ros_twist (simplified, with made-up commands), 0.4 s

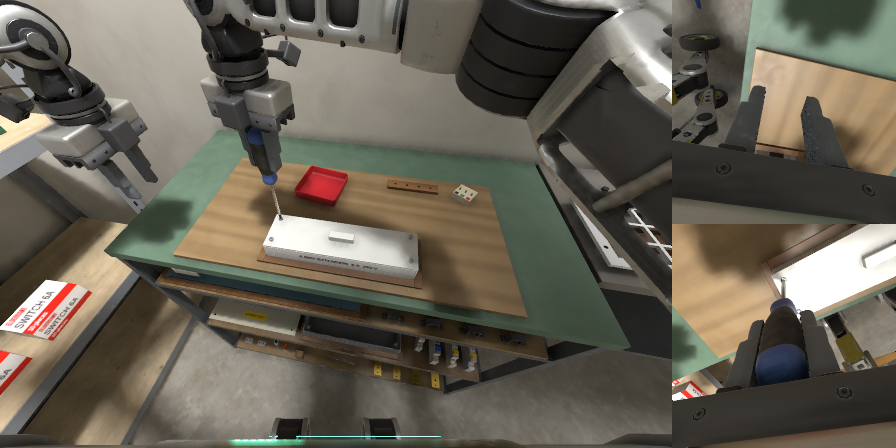R 457 117 206, 0 0 -100, -41 -91 0, 29. L 440 338 169, 0 0 -100, 98 -19 0, 33. Base. Head 0 50. Camera 116 0 450, 64 0 -77, 0 -100 0

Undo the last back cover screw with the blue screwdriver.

right_twist: {linear: {x: 0.001, y: -0.001, z: 0.000}, angular: {x: 0.00, y: -0.01, z: 1.57}}
right_gripper: {position: 0.000}
left_twist: {linear: {x: 0.000, y: 0.000, z: 0.000}, angular: {x: 0.00, y: 0.00, z: 0.00}}
left_gripper: {position: 0.033}
cmd_vel: {linear: {x: 0.000, y: 0.000}, angular: {z: 0.000}}
head: {pan: 0.00, tilt: 0.00}
